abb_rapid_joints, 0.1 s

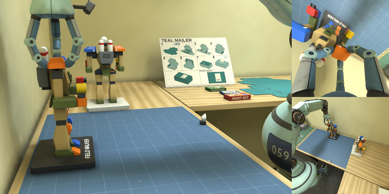R joints 19 38 53 3 80 -96, 582 -199 1031, 0 0 -100, 24 97 0, 38, tips 0 -26 146, 24 14 146, -24 13 146. Torso joints 236. Base. Camera 697 442 1099, -45 -86 -23, -89 46 0
MoveAbsJ [19.2,38.0,53.2,3.3,79.7,-95.7], vmax, fine, tool0;
g_MoveTo 37.7;
Set_thumb [0.0,-26.0,145.9];
Set_index [23.8,13.9,145.9];
Set_middle [-23.6,13.1,146.2];
Set_torso [235.8];
Set_base [0.0,0.0,0.0];

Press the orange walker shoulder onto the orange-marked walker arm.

MoveAbsJ [19.2,37.9,53.4,3.2,79.5,-95.7], vmax, fine, tool0;
g_MoveTo 23.1;
Set_thumb [0.0,-23.5,145.4];
Set_index [20.3,12.4,144.9];
Set_middle [-20.1,11.6,145.2];
